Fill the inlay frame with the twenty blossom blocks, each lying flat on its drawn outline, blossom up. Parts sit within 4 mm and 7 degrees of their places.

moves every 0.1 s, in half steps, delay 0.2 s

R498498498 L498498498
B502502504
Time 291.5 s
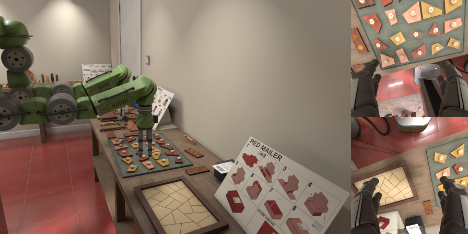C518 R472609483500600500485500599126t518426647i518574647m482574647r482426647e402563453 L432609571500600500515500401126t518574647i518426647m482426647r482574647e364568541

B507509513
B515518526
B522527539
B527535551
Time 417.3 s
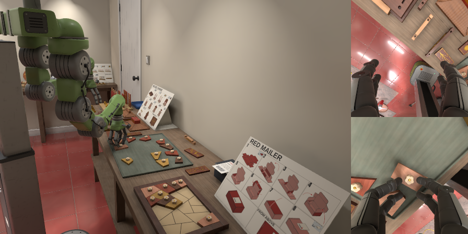C518 R422652581500600500458500409022t518481647i518519647m482520647r482480646e409599506 L357609660500600500590500456126t518574647i518426647m482426647r482574647e343567588

hold
Rt500498500i500502500m500498501r500502501
Rt500501499i500498499m500499500r500501500
Rt500505498i500492497m500495498r500505498
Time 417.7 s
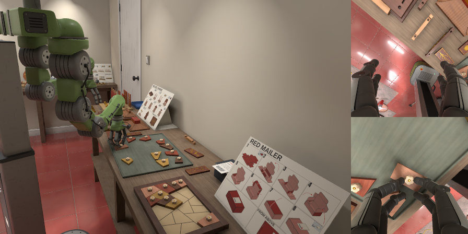C518 R422653581500600500458500409018t518482646i518517646m482515646r482485646e409599506 L357609660500600500590500456126t518574647i518426647m482426647r482574647e343567588

Rm500495498r500505498
hold
R500496496
R500476496
R502456494500502500500
R515452477500508500500
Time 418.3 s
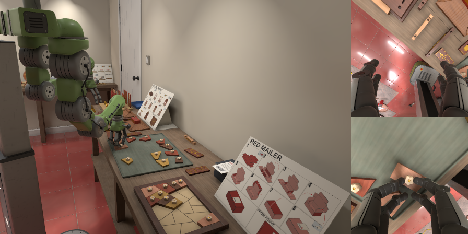C518 R422652581500600500458500409016t518483646i518516646m482511645r482490644e409598506 L357609660500600500590500456126t518574647i518426647m482426647r482574647e343567588

R534458455500514500500
R555474428500522500500
R571490407500530500500
R578498397498534500500
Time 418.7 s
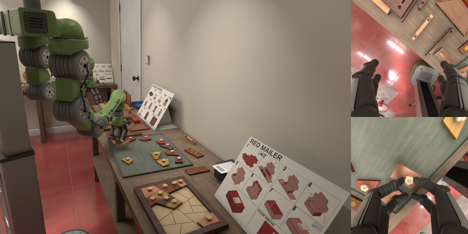C518 R427642575500600501451501413016t518483646i518516646m482510644r482490644e410597499 L357609661500600499590500456126t518574647i518426647m482426647r482574647e343567588

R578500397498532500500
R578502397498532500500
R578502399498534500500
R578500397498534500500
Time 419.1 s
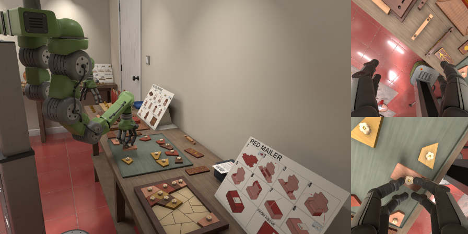C518 R444642553500600501432501427016t518483646i518516646m482510644r482490644e409599485 L357608660500600500590500456126t518574647i518426647m482426647r482574647e343567588

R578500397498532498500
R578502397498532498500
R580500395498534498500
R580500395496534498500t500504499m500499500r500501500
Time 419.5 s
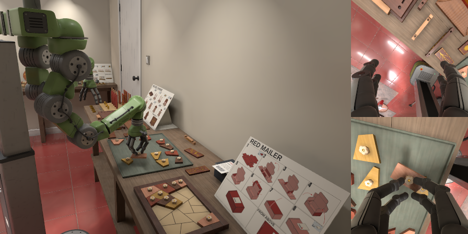C518 R463642529499600501414500449012t518485646i518514645m482510644r482490644e407599479 L357609660500600500590500456126t518574647i518426647m482426647r482574647e343567588

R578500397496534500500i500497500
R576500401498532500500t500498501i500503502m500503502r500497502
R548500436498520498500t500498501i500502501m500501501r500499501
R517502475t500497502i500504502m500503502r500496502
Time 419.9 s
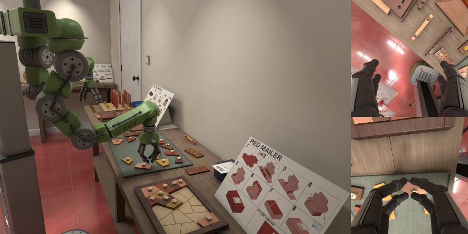C518 R480642508499600501404499471004t518488645i518509645m482510645r482490645e411598479 L357609660500600500590500456126t518574647i518426647m482426647r482574647e343567588

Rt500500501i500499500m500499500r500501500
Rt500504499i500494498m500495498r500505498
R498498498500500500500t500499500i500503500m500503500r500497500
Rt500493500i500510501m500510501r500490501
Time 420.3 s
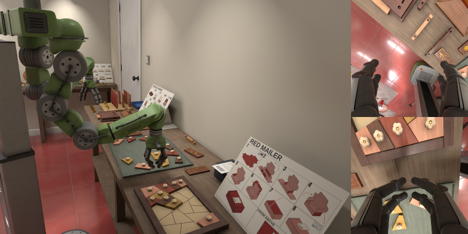C518 R482642505500600500403500474007t518487646i518510645m482511646r482489646e412598479 L357608660500600500590500456126t518574647i518426647m482426647r482574647e343567588

R500500498t500490501i500513502m500512502r500488502
hold
hold
Ri500502500m500502500r500498500
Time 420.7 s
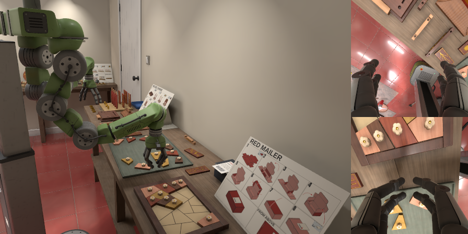C518 R482642505500600500403500474022t518480647i518519646m482519647r482481646e412598479 L357609660500600500590500456126t518574647i518426647m482426647r482574647e343567588

hold
hold
R487500518500510500500t500498500i500502500m500502500r500498500
R475500539500524500500
R460500563500538500500
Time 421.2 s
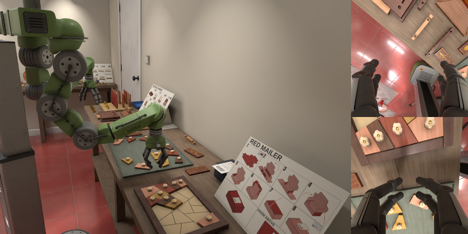C518 R481642506500600500403500477028t518478647i518522647m482522647r482478647e412598479 L357608660500600500590500456126t518574647i518426647m482426647r482574647e343567588

R451504578500546500500
R451510578500546500500
R458516567502540500500
R470520545502528500500
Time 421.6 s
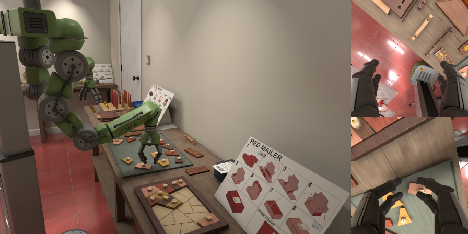C518 R472644522500600499400500508031t518476647i518523647m482523647r482477647e410601480 L357609660500600500590500456126t518574647i518426647m482426647r482574647e343567588

R483520525502516502500
R492512512
R498502502502502500500
hold
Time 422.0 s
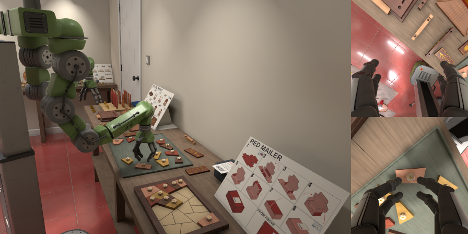C518 R467647529500600499403500522031t518476647i518523647m482523647r482477647e410603481 L357609660500600500590500456126t518574647i518426647m482426647r482574647e343567588

hold
R500510498
R500520498
R500522496
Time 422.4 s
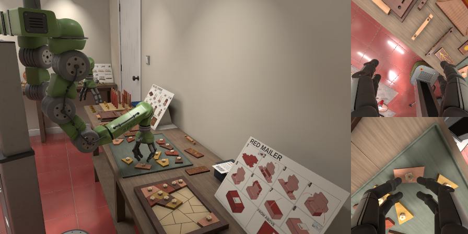C518 R467648529500600500403500523031t518476647i518523647m482523647r482477647e410604481 L357609660500600500590500456126t518574647i518426647m482426647r482574647e343567588

R498518496t500503500i500497500m500497500r500503500
R500512498t500509500i500491500m500494500r500509500
R500508498t500505500i500493500r500510500
Rt500506500i500495500m500494500r500505500
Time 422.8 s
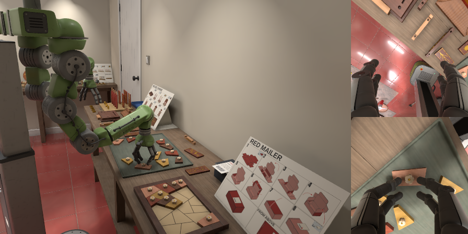C518 R467652529500600500403500523025t518479647i518521647m482521647r482479647e409605480 L357609660500600500590500456126t518574647i518426647m482426647r482574647e343567588

Rt500504500i500495500m500494500r500504500
Rt500503499i500496499m500497499r500503499
Rt500505498i500492497m500494497r500507497
hold
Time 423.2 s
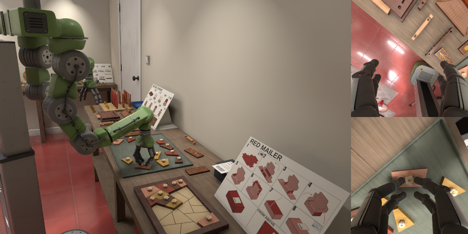C518 R467653529500600500403500523017t518484647i518517647m482515647r482486647e409605480 L357609660500600500590500456126t518574647i518426647m482426647r482574647e343567588

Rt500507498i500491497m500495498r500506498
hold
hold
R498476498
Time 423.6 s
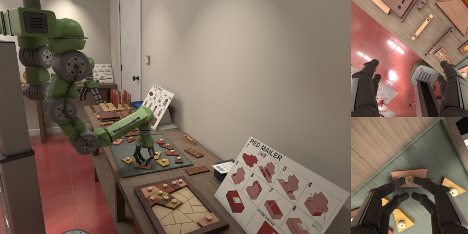C518 R467653529500600500403500523015t518485647i518516647m482509644r482493644e409605480 L357609660500600500590500456126t518574647i518426647m482426647r482574647e343567588

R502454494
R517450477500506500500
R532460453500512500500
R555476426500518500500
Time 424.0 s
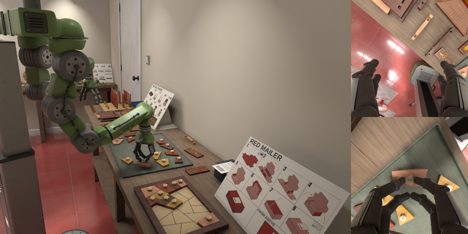C518 R469645527500600500403500524015t518485647i518516647m482509644r482493644e410603480 L357609660500600500590500456126t518574647i518426647m482426647r482574647e343567588

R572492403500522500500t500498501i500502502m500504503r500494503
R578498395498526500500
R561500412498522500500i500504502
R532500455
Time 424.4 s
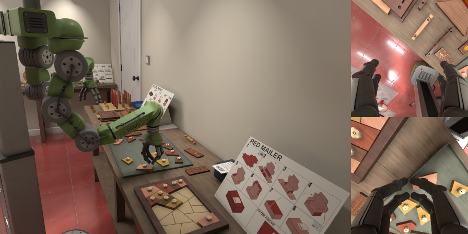C518 R485642506500600501409500541008t518487646i518512647m482512646r482489646e414601480 L357609660500600500590500456126t518574647i518426647m482426647r482574647e343567588

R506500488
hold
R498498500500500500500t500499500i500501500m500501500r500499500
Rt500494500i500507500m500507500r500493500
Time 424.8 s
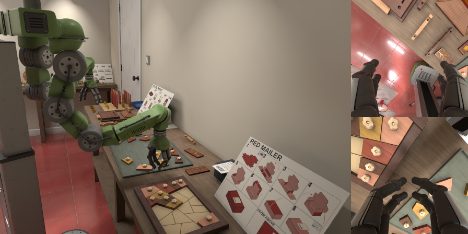C518 R487642503500600500410500543009t518487647i518512647m482513647r482488647e416601480 L357608660500600500590500456126t518574647i518426647m482426647r482574647e343567588

Rt500491500i500509500m500509500r500491500
Rr500492500
Rr500495500
hold
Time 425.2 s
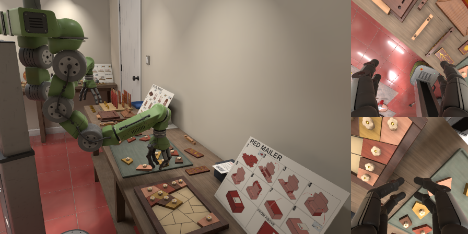C518 R487642503500600500410499543026t518479647i518520647m482521647r482480647e416601480 L357609660500600500590500456126t518574647i518426647m482426647r482574647e343567588

hold
hold
R486498513500510498500t500499500i500502500m500502500r500498500
R471498533498524496500
R456500554498536492500t500499500
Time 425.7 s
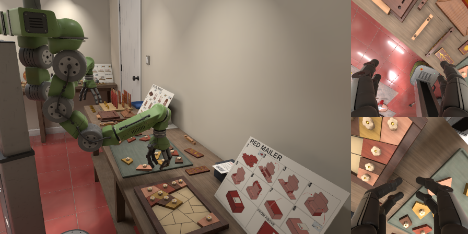C518 R486642504500600500411500546028t518478647i518522647m482522647r482478647e416601480 L357609660500600500590500456126t518574647i518426647m482426647r482574647e343567588

R445502568498544490500
R446504566500544490500
R454506556502538492500
R466508541502526496500
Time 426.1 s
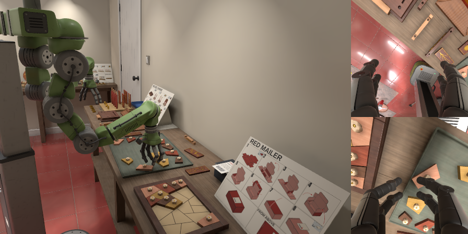C518 R474643519508600497432508573030t518477647i518523647m482523647r482477647e409604479 L357609660500600500590500456126t518574647i518426647m482426647r482574647e343567588

R479508523502516498500
R492506510
hold
hold
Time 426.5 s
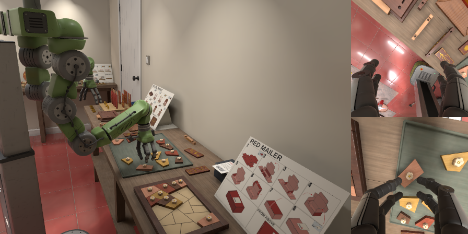C518 R471644524510599497440508580030t518477647i518523647m482524647r482477647e408606479 L357609660500600500590500456126t518574647i518426647m482426647r482574647e343567588

hold
R502510496500500502500
R504520496500500504500
R504522496
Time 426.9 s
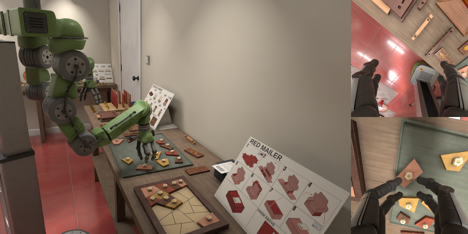C518 R471645524509600497440508580030t518477647i518523647m482524647r482476647e408606479 L357609660500600500590500456126t518574647i518426647m482426647r482574647e343567588

R502518496
R502516498
R500516498
hold
